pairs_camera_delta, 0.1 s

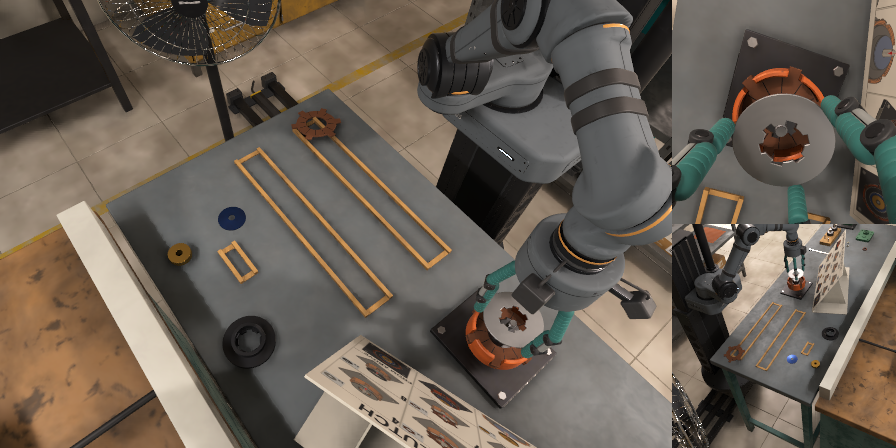R 263 137 661, -2 55 83, 16 83 -54, 86. Base. Camera 752, 3 -52 -85

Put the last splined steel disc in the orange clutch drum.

position x=+5 y=+4 z=+5 rotation rx=+2.0 ry=-0.2 rz=+0.2 grip=-10 | base forward=+0 left=+0 turn_left=+0.0
